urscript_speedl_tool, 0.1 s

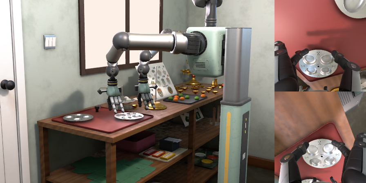R 39 462 2108, 0 100 0, 45 0 -89, 64, tips 0 -42 145, 23 99 132, 0 40 147, -23 99 132. L -144 465 2017, 1 100 1, -44 0 90, 64, tips 0 41 145, 23 -98 133, 0 -40 146, -23 -100 131. Base. Camera 532, 0 17 98, 100 0 0

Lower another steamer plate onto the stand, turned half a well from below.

speedl(in_tool([0.009, 0.003, 0.094, -0.10, 0.00, 0.00]), a=5) # right
rq_move(123) # right
set_thumb([0.000, 0.000, 0.000]) # right
set_index([0.000, 0.000, 0.000]) # right
set_middle([0.000, 0.000, 0.000]) # right
set_ring([0.000, 0.000, 0.000]) # right
speedl(in_tool([-0.036, -0.005, 0.095, 0.10, -0.01, 0.04]), a=5) # left
rq_move(124) # left
set_thumb([0.000, 0.000, 0.000]) # left
set_index([0.000, 0.000, 0.000]) # left
set_middle([0.000, 0.000, 0.000]) # left
set_ring([0.000, 0.000, 0.000]) # left
set_base([0.000, 0.000, 0.00])
